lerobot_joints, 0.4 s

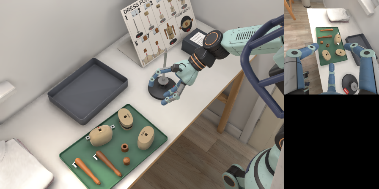R joints -6 -8 125 64 45 1, 391 206 299, 31 68 -66, 81 -55 -19, 76, tips 0 -47 147, 39 23 147, -39 23 147. Torso joints 204. Base. Camera -63 792 1218, 42 -46 -78, -72 -69 1
{"j1.pos": -6.3, "j2.pos": -8.2, "j3.pos": 124.6, "j4.pos": 63.8, "j5.pos": 44.8, "j6.pos": 0.9, "grip.pos": 53, "thumb_x.pos": 0.0, "thumb_y.pos": -46.6, "thumb_z.pos": 146.6, "index_x.pos": 39.3, "index_y.pos": 22.8, "index_z.pos": 146.6, "middle_x.pos": -39.3, "middle_y.pos": 22.7, "middle_z.pos": 146.6, "t1.pos": 203.8, "forward.pos": 0.0, "left.pos": 0.0, "turn_left.pos": 0.0}

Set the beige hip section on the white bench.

{"j1.pos": -5.4, "j2.pos": 8.1, "j3.pos": 113.0, "j4.pos": 53.9, "j5.pos": 54.4, "j6.pos": -3.6, "grip.pos": 56, "thumb_x.pos": 0.0, "thumb_y.pos": -47.9, "thumb_z.pos": 147.1, "index_x.pos": 41.0, "index_y.pos": 23.8, "index_z.pos": 146.7, "middle_x.pos": -41.0, "middle_y.pos": 23.8, "middle_z.pos": 146.7, "t1.pos": 203.8, "forward.pos": 0.0, "left.pos": 0.0, "turn_left.pos": 0.0}
